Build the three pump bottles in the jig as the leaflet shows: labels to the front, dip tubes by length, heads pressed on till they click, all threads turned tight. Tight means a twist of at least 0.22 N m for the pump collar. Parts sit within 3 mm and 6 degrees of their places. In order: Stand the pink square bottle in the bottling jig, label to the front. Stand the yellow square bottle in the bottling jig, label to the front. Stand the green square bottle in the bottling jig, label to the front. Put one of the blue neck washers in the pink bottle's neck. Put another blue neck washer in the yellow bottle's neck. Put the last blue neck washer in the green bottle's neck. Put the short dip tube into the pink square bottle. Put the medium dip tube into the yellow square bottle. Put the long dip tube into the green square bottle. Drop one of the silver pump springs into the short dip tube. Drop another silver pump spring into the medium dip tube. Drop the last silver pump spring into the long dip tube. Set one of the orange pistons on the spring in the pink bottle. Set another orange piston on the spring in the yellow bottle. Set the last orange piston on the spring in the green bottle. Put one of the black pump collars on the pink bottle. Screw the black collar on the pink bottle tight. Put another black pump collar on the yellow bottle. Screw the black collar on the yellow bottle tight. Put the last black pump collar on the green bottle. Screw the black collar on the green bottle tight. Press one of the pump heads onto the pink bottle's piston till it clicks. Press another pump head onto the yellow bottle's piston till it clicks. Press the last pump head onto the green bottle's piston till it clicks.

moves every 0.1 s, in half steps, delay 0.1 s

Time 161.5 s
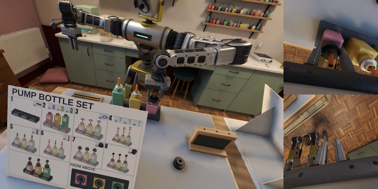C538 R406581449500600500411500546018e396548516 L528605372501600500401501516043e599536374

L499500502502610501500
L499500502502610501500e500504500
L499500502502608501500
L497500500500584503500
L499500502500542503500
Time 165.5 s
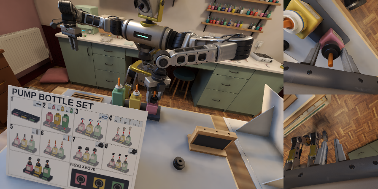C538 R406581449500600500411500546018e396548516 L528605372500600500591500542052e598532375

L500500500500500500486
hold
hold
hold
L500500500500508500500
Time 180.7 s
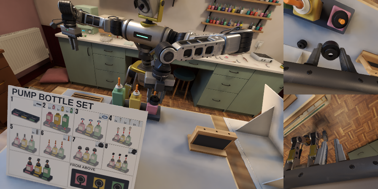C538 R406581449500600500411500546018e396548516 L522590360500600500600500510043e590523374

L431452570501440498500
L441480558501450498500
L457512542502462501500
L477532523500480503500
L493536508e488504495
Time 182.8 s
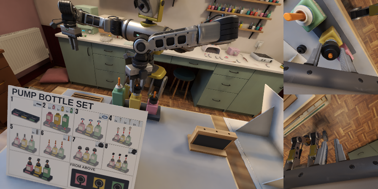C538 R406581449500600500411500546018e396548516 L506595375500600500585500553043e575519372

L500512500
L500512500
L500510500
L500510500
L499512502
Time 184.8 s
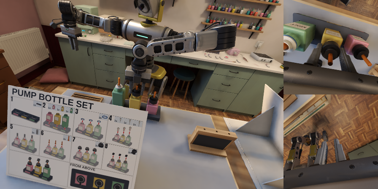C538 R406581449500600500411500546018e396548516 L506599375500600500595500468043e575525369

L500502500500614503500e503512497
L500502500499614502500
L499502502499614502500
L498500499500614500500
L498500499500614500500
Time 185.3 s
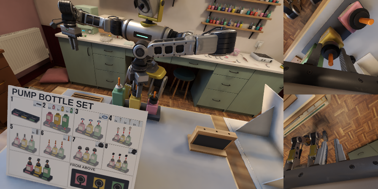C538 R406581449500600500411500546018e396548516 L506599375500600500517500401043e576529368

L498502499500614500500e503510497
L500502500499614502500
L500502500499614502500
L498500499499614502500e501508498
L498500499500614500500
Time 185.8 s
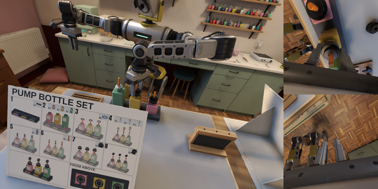C538 R406581449500600500411500546018e396548516 L506599375500600500421500439043e577532367

L497502500500614500500
L500502500499614502500e501510498
L500500500499614502500
L500500500500614500500
L500500500500614500500e500504500
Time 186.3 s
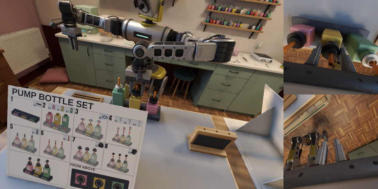C538 R406581449500600500411500546018e396548516 L506600375500600500408500540043e577535367

L498500499499614502500
L499500502499614502500
L499500502500606500500
L500500500500566500500
L500500500500524500500
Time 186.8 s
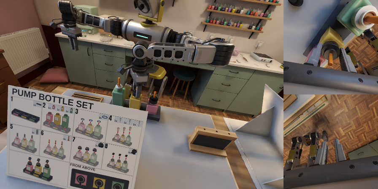C538 R406581449500600500411500546018e396548516 L506600375500600500479500598043e577537366

hold
hold
L500500500500500500510
L500500500500500500509
L500500500500492500500
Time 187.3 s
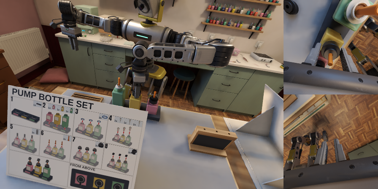C538 R406581449500600500411500546018e396548516 L506600375500600500490500599053e577538366

L500500500500452500500e499490502
L500500500500412500500
L500500500500394500500
L500500500500390500500e499490502
L500500500500388500500
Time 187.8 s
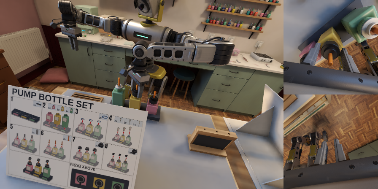C538 R406581449500600500411500546018e396548516 L506600375500600500431500572052e577535367

L500500500502388501500
L500500500502388501500e500490503
L500500500500388500500
L500500500500390500500
L500500500500390500500
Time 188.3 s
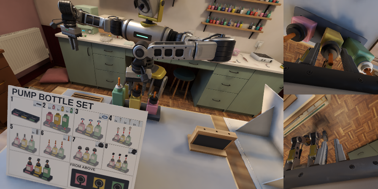C538 R406581449500600500411500546018e396548516 L506600375500600500403500475052e577533367

L500500500500388500500e497486503
L500500500500388500500
L500500500500390500500
L500500500500390500500
L500500500500388500500e496482505
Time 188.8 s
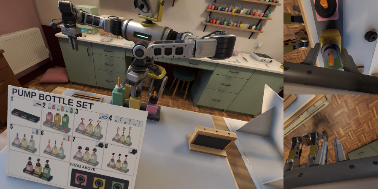C538 R406581449500600500411500546018e396548516 L506600375500600500473500404052e576531368

L500500500500388500500
L500500500500388500500
L500500500500388500500
L500500500500390500500
L500500500500390500500e498480506
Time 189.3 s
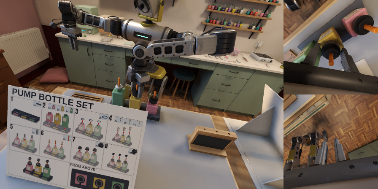C538 R406581449500600500411500546018e396548516 L506600375500600500571500429052e576527369

L500500500500388500500
L500500500500388500500
L500500500500390500500
L500500500500398500500
L500500500500436500500
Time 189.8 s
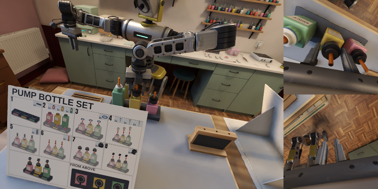C538 R406581449500600500411500546018e396548516 L506600375500600500597500525052e575523370

L500500500500476500500
hold
hold
L500500500500502500486
hold
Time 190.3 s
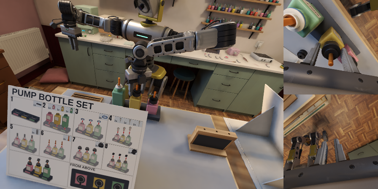C538 R406581449500600500411500546018e396548516 L506600375500600500590500544051e575523370

hold
hold
L500500500500508500495
L500500500500546500500e500500500
L500500500500590500500
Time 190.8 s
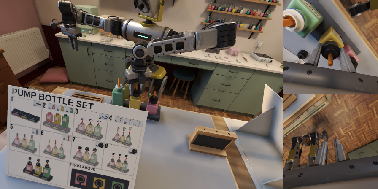C538 R406581449500600500411500546018e396548516 L506600375500600500593500537042e575523370

L500500500500610500500
L500500500500612500500
L500500500500612500500e503512497
L500500500500612500500
L498500499500612500500
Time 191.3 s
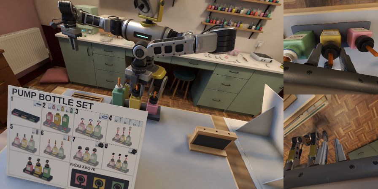C538 R406581449500600500411500546018e396548516 L506600375500600500580500440042e576527369

L498500499500612500500e501512496
L500500500499612502500
L500500500499614502500
L500500500500614500500e501508498
L498500499500612500500
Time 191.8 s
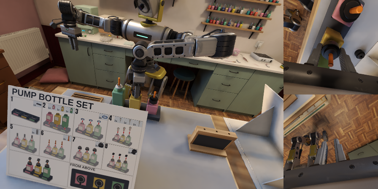C538 R406581449500600500411500546018e396548516 L506600375500600500497500400042e576530368

L500500500500612500500
L500500500499612502500e504506498
L498500499499612502500
L498500499500614500500
L498500499500614500500
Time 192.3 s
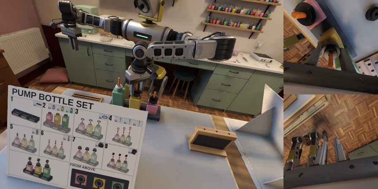C538 R406581449500600500411500546018e396548516 L506600375500600500411500454042e577533367

L500500500499612502500e503506500
L500500500499612502500
L500500500500612500500
L498500499500612500500
L498500499502612501500e501506498
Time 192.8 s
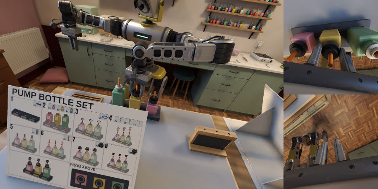C538 R406581449500600500411500546018e396548516 L506600375501600500423500564042e577536367

L499500502502614501500
L499500502499606502500
L500500500499566502500
hold
L500500500
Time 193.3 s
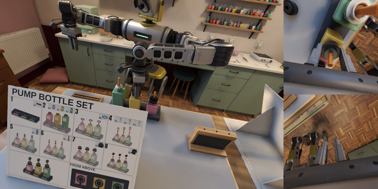C538 R406581449500600500411500546018e396548517 L506600375500600500495500600042e577538366

L500500500500500500500
hold
L500500500500500500510
hold
L500500500500492500500
L500500500500454500500e499492502
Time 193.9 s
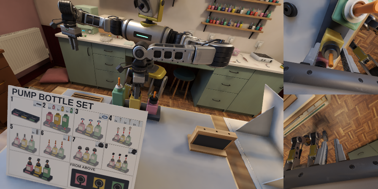C538 R406581449500600500411500546018e396548517 L506600375500600500494500600052e577538366

L500500500500412500500
L499500502500392500500
L500500500500388500500e499490502
L500500500500386500500
L500500500500386500500
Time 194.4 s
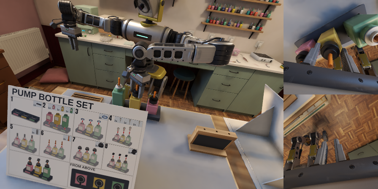C538 R406581449500600500411500546018e396548516 L506600375500600500420500560052e577535367

L500500500502388501500e500490503
L500500500502388501500
L500500500500388500500
L500500500500388500500e497486503
L500500500500388500500
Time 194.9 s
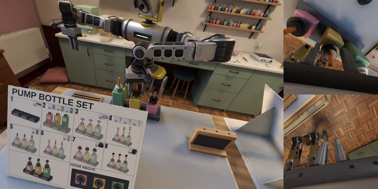C538 R406581449500600500411500546018e396548516 L506600375500600500409500459052e577533367

L500500500500388500500
L500500500500388500500
L500500500500388500500e500488503
L500500500500388500500
L500500500500388500500
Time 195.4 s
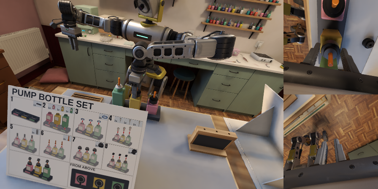C538 R406581449500600500411500546018e396548516 L506600375500600500491500400052e576530368

L500500500500386500500e497486503
L500500500500386500500
L500500500500388500500
L500500500500388500500e499486504
L500498500500388500500
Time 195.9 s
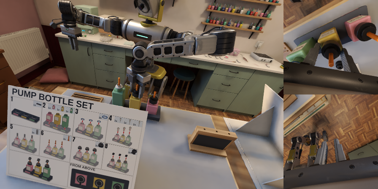C538 R406581449500600500411500546018e396548516 L506600375500600500583500444052e575527369

L500500500500388500500
L500500500500388500500e496484505
L502500501500396500500
L502500501500434500500
L500500500
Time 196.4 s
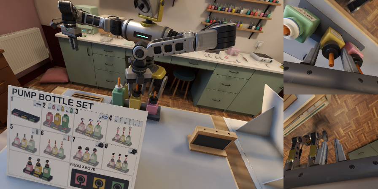C538 R406581449500600500411500546018e396548516 L506600375500600500592500539052e575523370

hold
hold
L500500500500500500486
hold
hold
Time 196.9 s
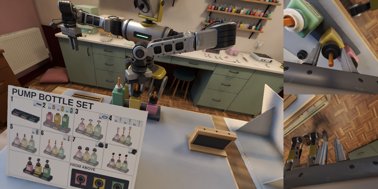C538 R406581449500600500411500546018e396548516 L506600375500600500590500543042e575523370

hold
L500500500500508500500
L500500500500548500495
L500500500500590500500
L500500500500608500500e503510497
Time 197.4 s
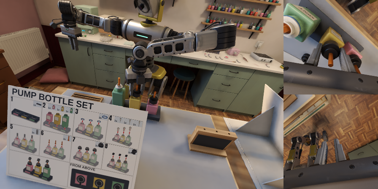C538 R406581449500600500411500546018e396548516 L506600375500600500600500509042e575525369

L500502500500612500500
L500500500500612500500
L500500500500612500500
L498502499500614500500e503510497
L498500499499614502500
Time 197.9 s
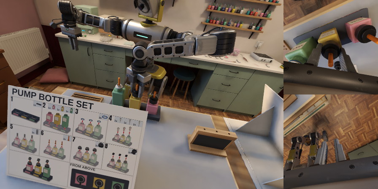C538 R406581449500600500411500546018e396548516 L506600375500600501557500418042e576529368

L500500500499612502500
L500502500499612502500e503510497
L498502499499612502500
L498500499500612500500
L498500499499612502500
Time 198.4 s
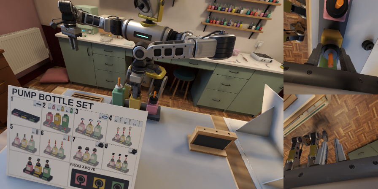C538 R406581449500600500411500546018e396548516 L506601375500600501466501406042e576531368

L498502499499614502500e504508498
L500500500499614502500
L498500499499612502500
L498500499499612502500e501508498
L498500499499612502500
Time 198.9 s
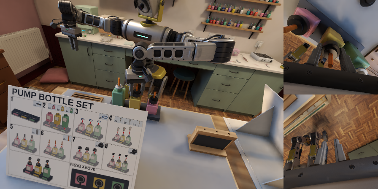C538 R406581449500600500411500546018e396548516 L506601375500600500400500495042e577534367

L499500502499614502500
L499500502500614500500e503502500
L499500502502612501500
L500500500502612501500
L500502500500612500500
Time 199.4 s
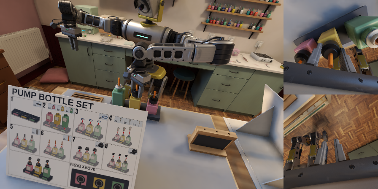C538 R406581449500600500411500546018e396548516 L506601375500600500447500585042e577537367

L499502502500604500500e498504499
L499500502500566500500
hold
hold
hold
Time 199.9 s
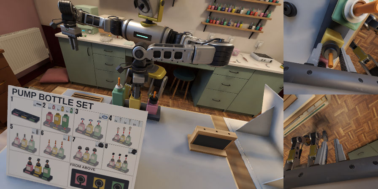C538 R406581449500600500411500546018e396548516 L506601375500600500495500600042e577537366

L500500500502500501510
hold
hold
L500500500500500500500
L500500500500476500500
L500500500500432500500
